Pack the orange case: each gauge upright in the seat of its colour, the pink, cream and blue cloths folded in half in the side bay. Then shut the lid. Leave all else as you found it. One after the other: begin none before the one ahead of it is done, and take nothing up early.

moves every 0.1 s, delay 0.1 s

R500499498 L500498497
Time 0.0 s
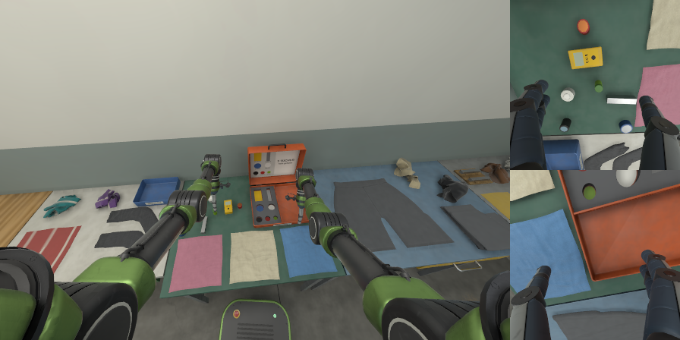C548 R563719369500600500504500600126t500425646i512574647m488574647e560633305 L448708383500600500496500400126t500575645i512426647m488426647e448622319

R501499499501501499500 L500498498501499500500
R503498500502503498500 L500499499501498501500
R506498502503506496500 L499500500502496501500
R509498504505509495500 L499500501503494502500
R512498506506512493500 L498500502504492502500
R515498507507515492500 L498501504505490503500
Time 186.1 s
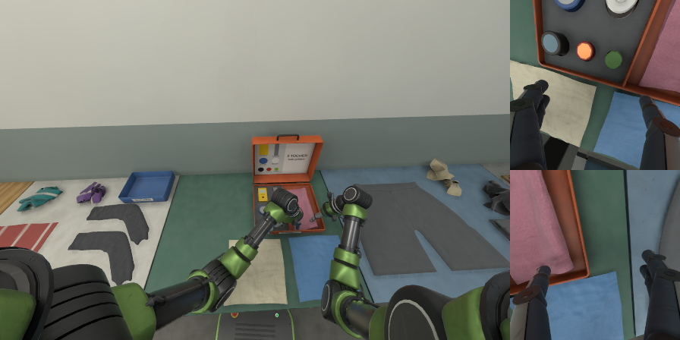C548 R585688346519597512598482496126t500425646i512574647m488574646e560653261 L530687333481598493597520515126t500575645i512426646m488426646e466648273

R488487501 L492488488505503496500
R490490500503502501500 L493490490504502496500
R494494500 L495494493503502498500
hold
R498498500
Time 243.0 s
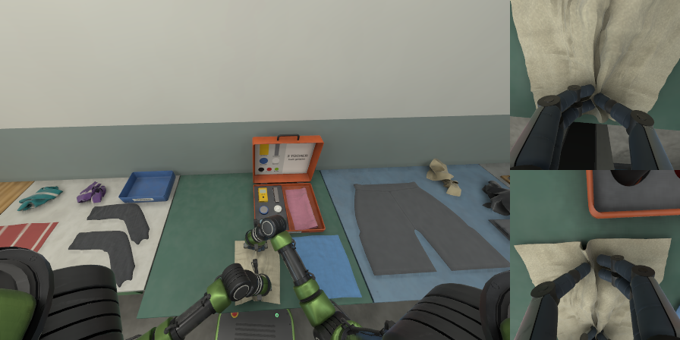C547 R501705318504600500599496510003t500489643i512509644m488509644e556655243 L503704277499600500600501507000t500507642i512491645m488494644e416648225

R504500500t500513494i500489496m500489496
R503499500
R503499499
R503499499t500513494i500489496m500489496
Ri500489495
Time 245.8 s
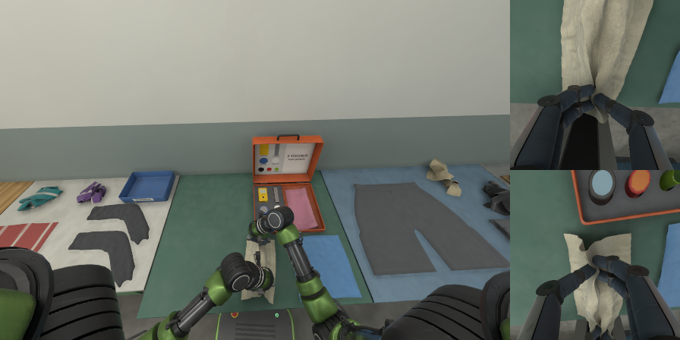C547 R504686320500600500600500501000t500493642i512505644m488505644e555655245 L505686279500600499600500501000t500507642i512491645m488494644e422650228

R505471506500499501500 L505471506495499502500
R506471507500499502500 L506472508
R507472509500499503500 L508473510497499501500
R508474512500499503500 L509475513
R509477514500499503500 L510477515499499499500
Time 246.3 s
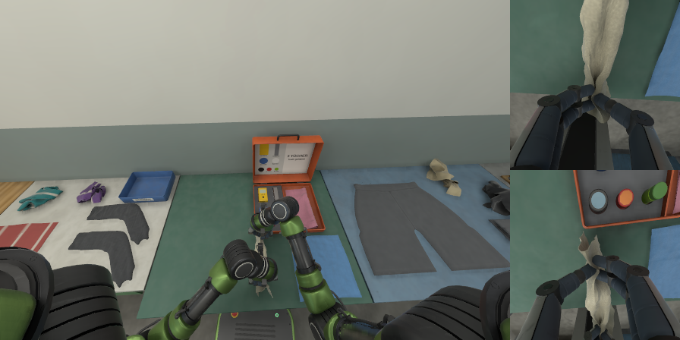C547 R506676323498600500600502502000t500493642i512505644m488505644e553655249 L506676282499600494600502502000t500507642i512491645m488494644e430653233

R509481516500499503500 L510481515500499498500
R508485515 L509485514500499498500
R507489513500499502500 L508489512500499498500
R505492509 L506493510
R503495506
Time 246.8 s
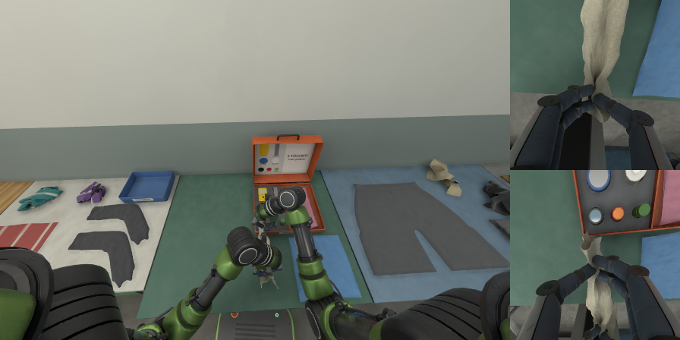C547 R509668329494600500600507504000t500494642i512505644m488506644e552654257 L510668288501600493600499504000t500507642i512491645m488494644e438655239

L502498502
hold
L500499499
hold
hold
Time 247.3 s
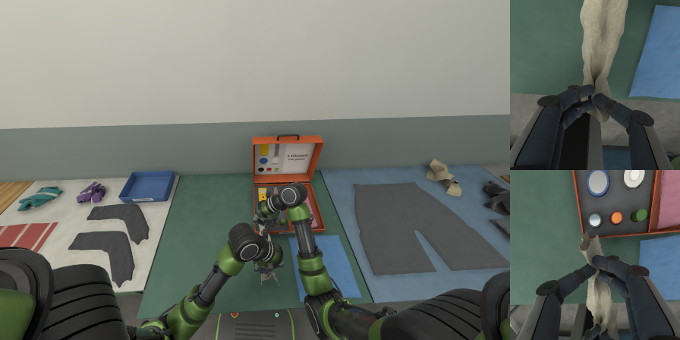C547 R510667330493600500600507504000t500494642i512505644m488506644e552654258 L511668289501600493600499504000t500507642i512491645m488494644e439655240

hold
hold
hold
hold
hold
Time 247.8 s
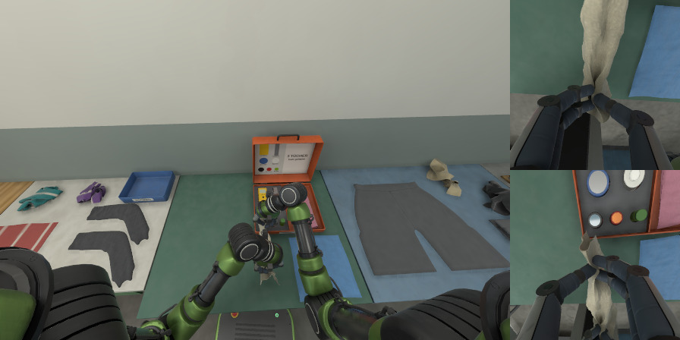C547 R510667330493600500600507504000t500494642i512505644m488506644e552654258 L511668289501600493600499504000t500507642i512491645m488494644e439655240

hold
hold
hold
hold
hold
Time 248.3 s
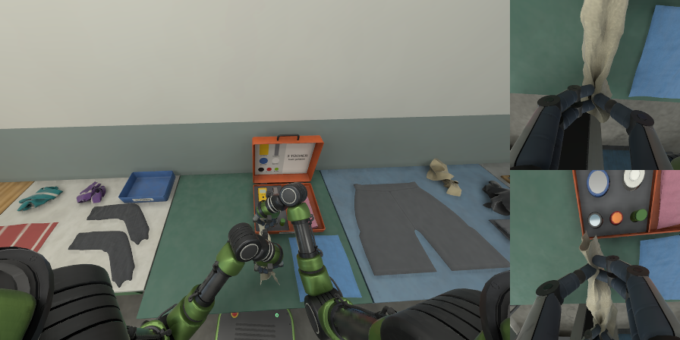C547 R510667330493600500600507504000t500494642i512505644m488506644e552654258 L511668289501600493600499504000t500507642i512491645m488494644e439655240

hold
hold
hold
hold
hold
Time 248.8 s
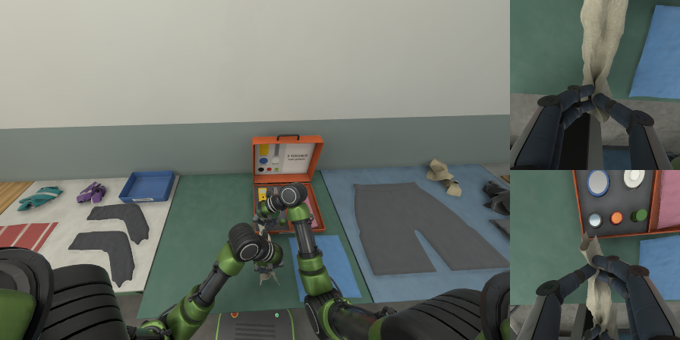C547 R510667330493600500600507504000t500494642i512505644m488506644e552654258 L511668289501600493600499504000t500507642i512491645m488494644e439655240

hold
hold
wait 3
R501499502 L501499502501500499500
R502498506 L502498506502500499500
R503497512 L503497512503499498500
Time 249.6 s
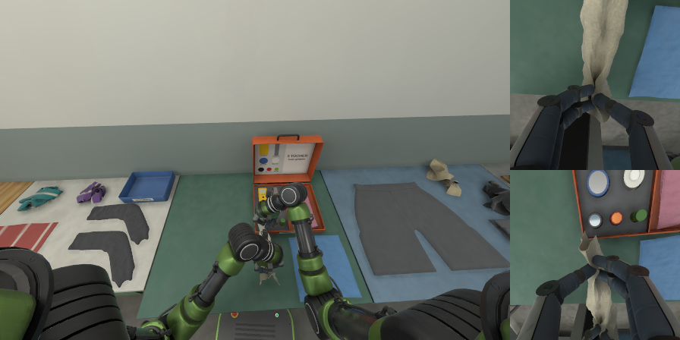C547 R510667331493600500600507504000t500494642i512505644m488506644e551654258 L511667290502600493600498504000t500507642i512491645m488494644e439655240

R503496517500499500500 L504496517503499498500
R505496523 L505496522503499498500
R506496527 L506495527504499498500
R507496530 L508495530504499497500
R508496531 L508495531504499497500
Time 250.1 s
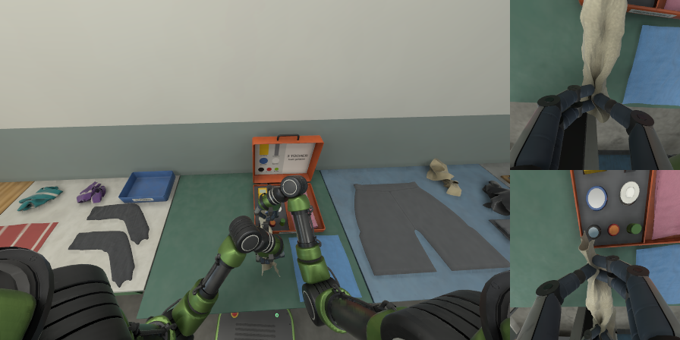C547 R511666339493600499600507505000t500494642i512505644m488506644e550652265 L513666298504600497600496505000t500507642i512491645m488494644e442655243

R508496532 L509496531
R509497532 L509498531502500498500
R509498532 L509499531502500498500
R509499532501500500500 L509499532501500498500
R509499531 L509499532501500498500
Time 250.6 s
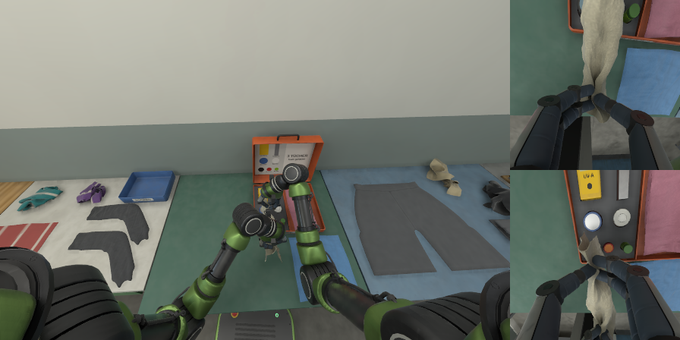C547 R515665353493600499600507505000t500494642i512505644m488506644e550648277 L517665312508600501600492505000t500507642i512491645m488494644e450655252

R510499531 L509499532501500498500
R511500531501500501500 L510500531500500498500
R511500531 L510500531500500498500
R511500531502500501500 L511500531
R512500531502500501500 L512500531
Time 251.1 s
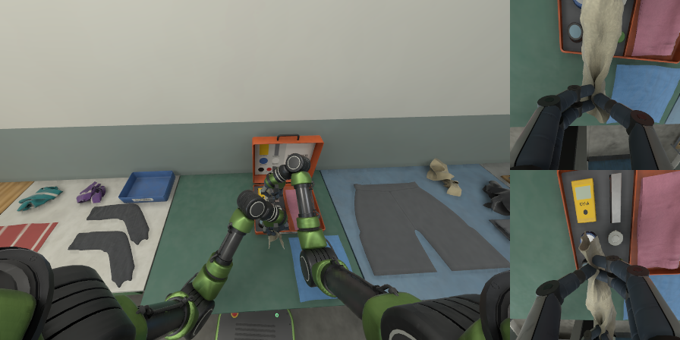C547 R519666366492600500600508505000t500494642i512505644m488506644e550644287 L521665324510599500599490505000t500507642i512491645m488494644e455653261

R513500530502500501500 L513500530501500499500
R515501529502500501500 L514501529502500500500
R516501528503500501500 L515502528503499500500
R517502527504500501500 L517502528504499500500
R519503526504500501500 L519503527504500501500
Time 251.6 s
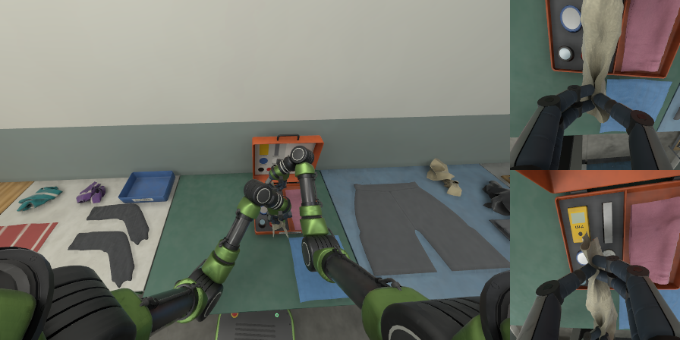C547 R525666377491600503599509505000t500494642i512505644m488506644e552639294 L526666336510599503599489505000t500507642i512491645m488494644e461651269

R520504525505500501500 L520504525505500501500
R522506522504500501500 L522506522505500501500
R524508520504500501500 L524508519505500501500
R524512516504500502500 L524512515504500501500
R524517512 L524516513
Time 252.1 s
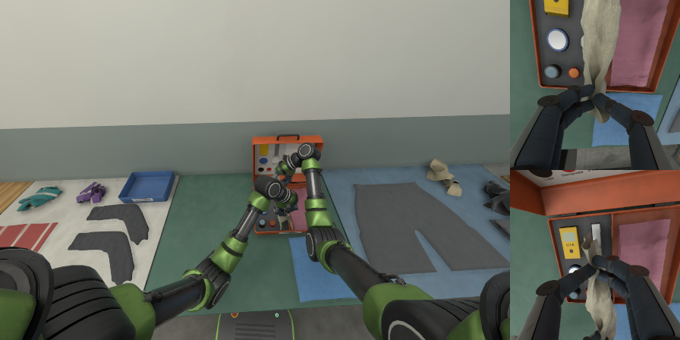C547 R532669386489599508599511506000t500494642i512505644m488506644e555636298 L534668345509599508599491505000t500507642i512491645m488494644e465649274

R523521509503500502500 L522521509503500501500
R522523507503500502500 L522523507
R522523505 L522523505502499501500
R524522503502500502500 L524522503502499501500
R525520502502500503500 L525520502502500501500
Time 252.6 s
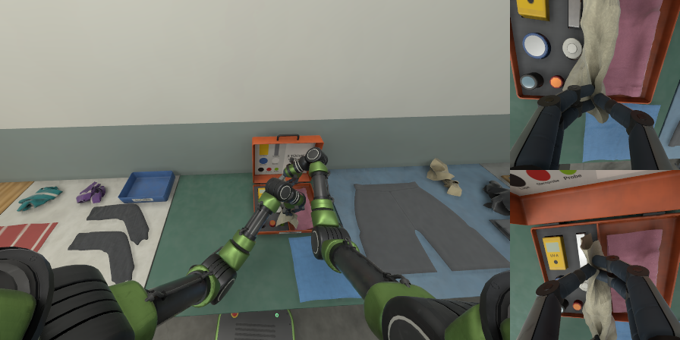C548 R541678390486598511599514505000t500494642i512505644m488506644e558636299 L542678349507599511600493504000t500507642i512491645m488494644e468646278

R527519501501500504500 L527519501502500502500
R528518500501500504500 L527519500
R528518500501500504500 L528518500502500502500
R528518499501500503500 L528518499502500503500
R527518499501500503500 L527518499502500503500
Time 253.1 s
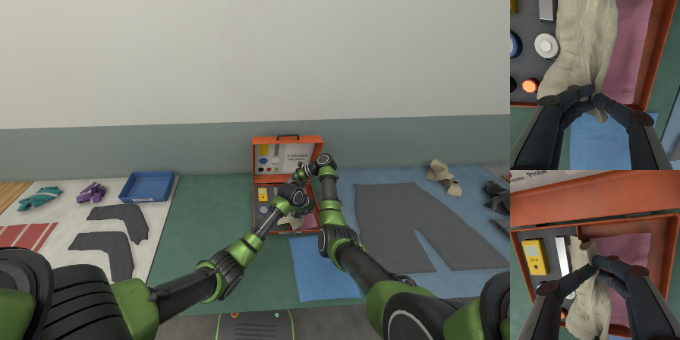C548 R551685391481597513598518506000t500494642i512505644m488506644e562635299 L552685350504599512600495504000t500507642i512491645m488494644e473644279

R526518499502500503500 L526518499502500504500
R523517500 L523517500503499504500
R521516500502500502500 L521516499503499503500
R518514500501500502500 L518514499503500503500
R516513499 L516513499502500503500
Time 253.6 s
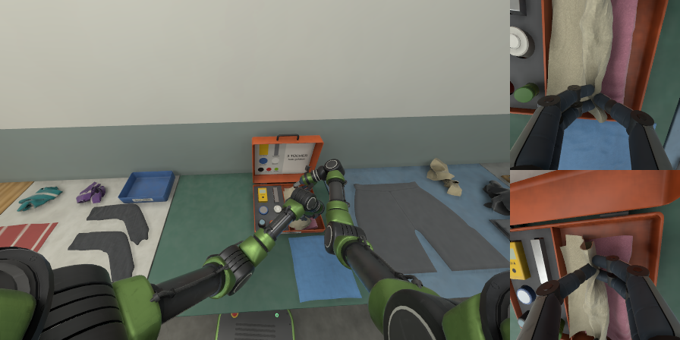C548 R560693391477596514597522506000t500494642i512505644m488506644e567633300 L562692350499599515600501504000t500507642i512491645m488494644e480640282

R513511499501500501500 L513511500
R511510499 L511510499501500502500
R509508499502500501500 L509508499
R507506499 L507506499501500501500
R505504499 L505504499501500501500
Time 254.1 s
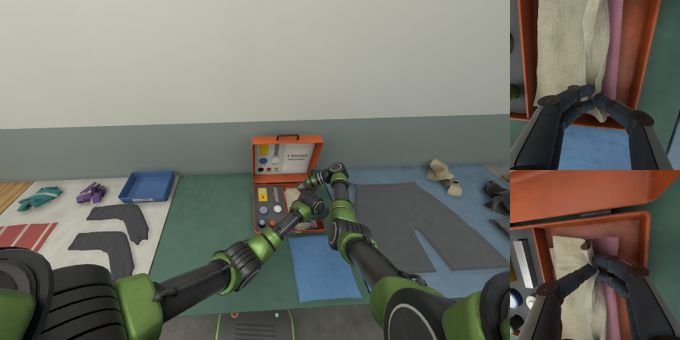C548 R566698391475596516597524506000t500494642i512505644m488506644e571631302 L567697350495598517600504504000t500507642i512491645m488494644e486636284

R502502499
L501501499
L499500499
hold
hold
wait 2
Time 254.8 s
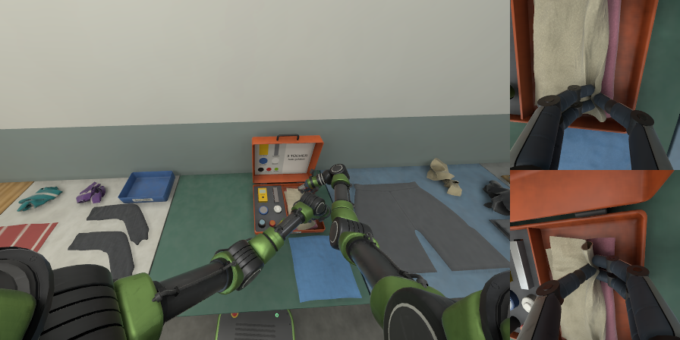C548 R567698391475595516597524506000t500494642i512505644m488506644e572631303 L568698350495598518600505504000t500507642i512491645m488494644e487635284

R498498498 L498499499
hold
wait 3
R500500499
R501501499 L501501499500500501500
R502502499 L503502499
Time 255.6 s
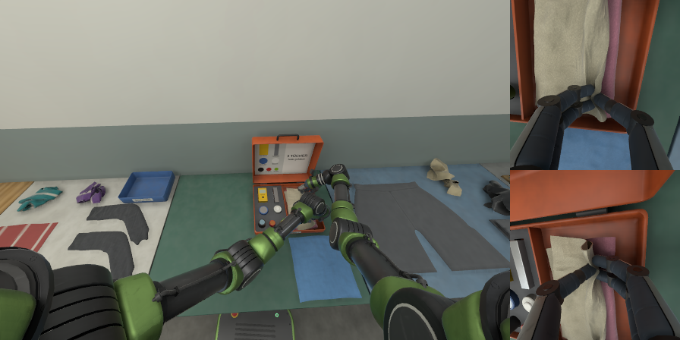C548 R566698391475595516597524506000t500494642i512505644m488506644e572631302 L568698350495598518600505504000t500507642i512491645m488494644e487635284

R503502499500500501500 L505503499500500502500
R504502499 L506503499
R504502499501501501500 L506503499
R503502499 L506503499500499501500
R503503499 L506503499500499502500
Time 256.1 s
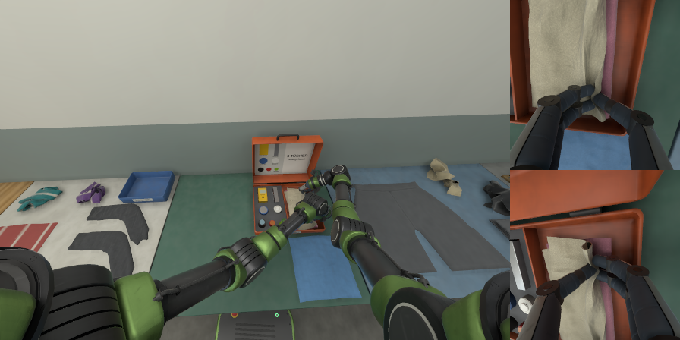C548 R568700391474595517597525506000t500494642i512505644m488506644e573630303 L570700350492598517600507504000t500507642i512491645m488494644e490632285

R502502499 L505502499
R502502499 L504501499
R501501499500500501500 L502501499
hold
hold
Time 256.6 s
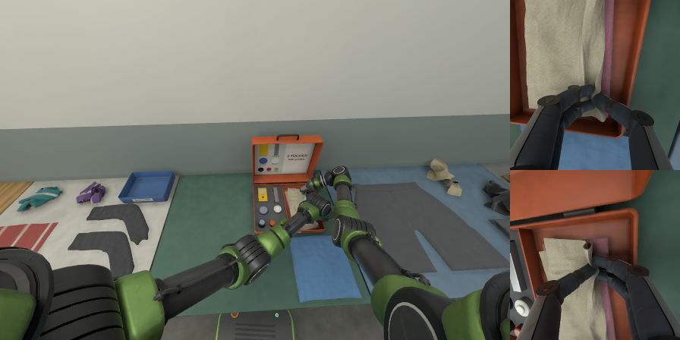C548 R569701391473595517596526506000t500494642i512505644m488505644e574629304 L572701350491598517600508505000t500507642i512491645m488494644e493630287

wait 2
L500499499t500487493i500512494m500509496
L501498499t500496498i500505498m500501499
L502496499t500507502i500495501m500492502
L502494499t500511504i500492502m500489503
L501492499500500499500t500512504i500492502m500489503
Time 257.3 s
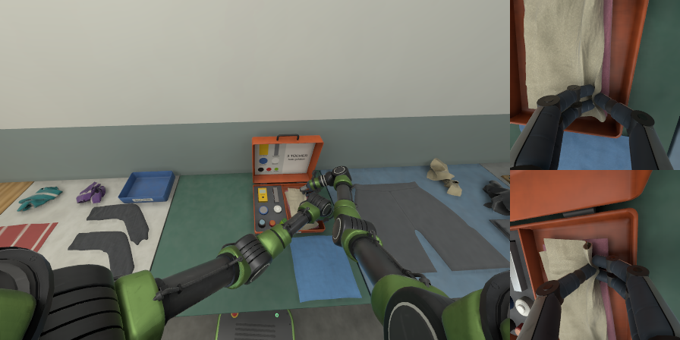C548 R569701391473595517596526506000t500494642i512505644m488505644e574629304 L573701350491598517600508505000t500508642i512490645m488493644e493629287

L500491499500501497500t500507502i500495501m500494502
L499491499499501495500t500502500m500498500
L498491500498501493500
L496491500498501492500
L493492500498501491500
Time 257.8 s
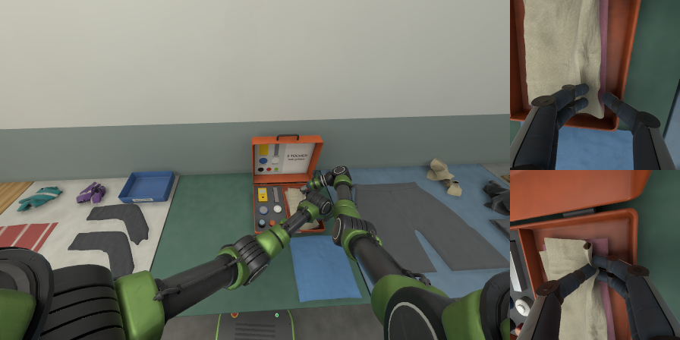C548 R569701391473595517596526506000t500494642i512505644m488505644e574629304 L573697350496599516600503504018t500518645i512483647m488484646e490632286

L490494500498501491500
L488495500498500492500
L486496500498500493500
L485496500499500493500
L485497500
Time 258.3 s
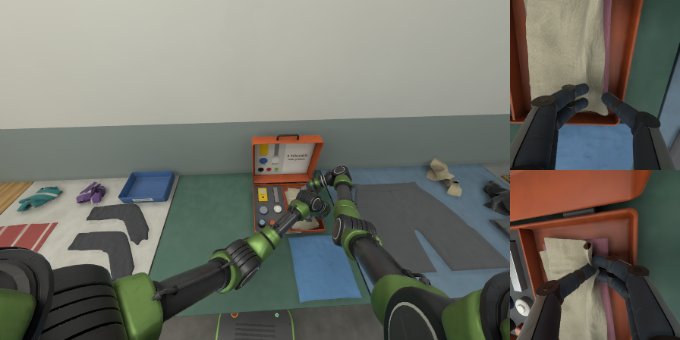C548 R569701391473595517596526506000t500494642i512505644m488505644e574629304 L570695351507599513600492504018t500518645i512483647m488483646e483637284

L485499500
L486500500500500498500
L486503499
L486504499
L487506499
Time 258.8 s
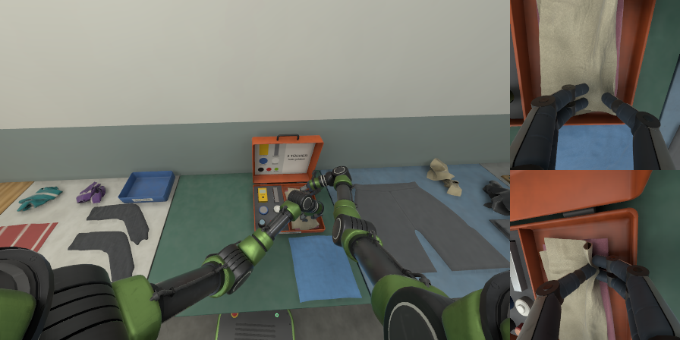C548 R569701391473595517596526506000t500494642i512505644m488505644e574629304 L565695351511598513599488503018t500518645i512483647m488483646e478641282

L488507499
L491506499
L493505499
L495503499
L496502499
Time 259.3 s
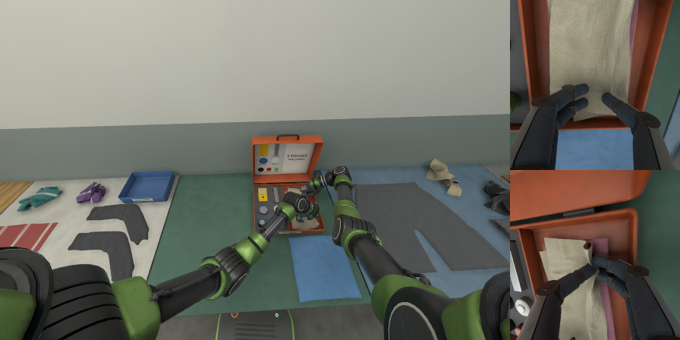C548 R570701391473595517596526506000t500494642i512505644m488505644e574629304 L561698351511598513599488503018t500518645i512483647m488483646e476642281

hold
hold
hold
hold
L499499499498501500500
L498499499497501500500
